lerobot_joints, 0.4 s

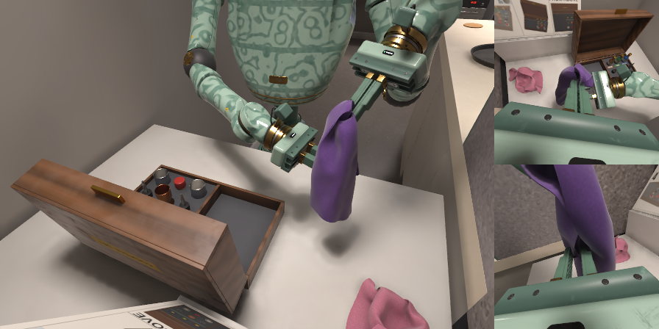R joints 52 -3 -66 56 -73 25 100, 530 212 210, 29 94 -19, 96 -30 0, 17. L joints 32 19 0 118 87 -122 31, 517 222 330, 61 -42 -67, -56 -83 1, 2. Torso joints 457. Base. Camera 983 196 584, -72 -27 -64, -32 95 -5
{"right_j1.pos": 52.0, "right_j2.pos": -3.3, "right_j3.pos": -66.1, "right_j4.pos": 56.1, "right_j5.pos": -72.8, "right_j6.pos": 24.6, "right_j7.pos": 100.2, "right_grip.pos": 15, "left_j1.pos": 32.0, "left_j2.pos": 19.5, "left_j3.pos": 0.3, "left_j4.pos": 118.1, "left_j5.pos": 86.5, "left_j6.pos": -121.7, "left_j7.pos": 31.4, "left_grip.pos": 2, "t1.pos": 457.2, "forward.pos": 0.0, "left.pos": 0.0, "turn_left.pos": 0.0}

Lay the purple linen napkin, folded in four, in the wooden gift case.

{"right_j1.pos": 52.0, "right_j2.pos": -2.9, "right_j3.pos": -66.2, "right_j4.pos": 56.6, "right_j5.pos": -72.8, "right_j6.pos": 24.5, "right_j7.pos": 100.5, "right_grip.pos": 15, "left_j1.pos": 32.0, "left_j2.pos": 19.4, "left_j3.pos": 0.3, "left_j4.pos": 118.2, "left_j5.pos": 86.5, "left_j6.pos": -121.7, "left_j7.pos": 31.4, "left_grip.pos": 0, "t1.pos": 457.2, "forward.pos": 0.0, "left.pos": 0.0, "turn_left.pos": 0.0}
